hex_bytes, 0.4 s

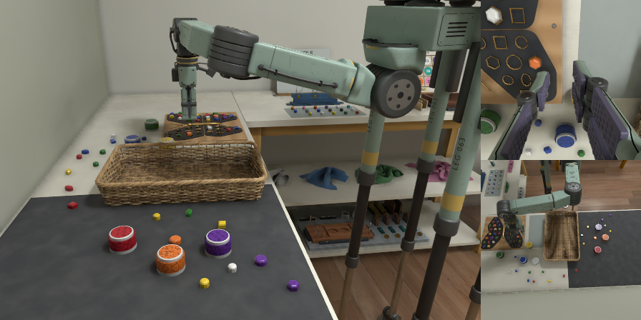R -160 331 1132, -1 100 0, 12 0 -99, 27. Base. Camera 437, 0 40 92, 100 0 0

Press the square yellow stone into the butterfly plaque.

8A0CCA7B280780D820C70800800800
